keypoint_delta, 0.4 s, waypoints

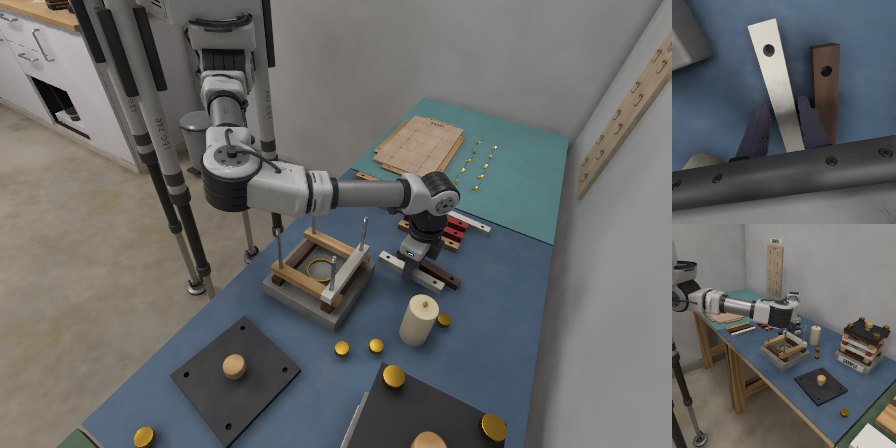R 208 593 484, 0 100 0, 58 0 81, 31. Base. Camera 613, 4 69 73, 100 -6 0

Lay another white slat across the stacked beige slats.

R500502500500500501500500501 B500500500
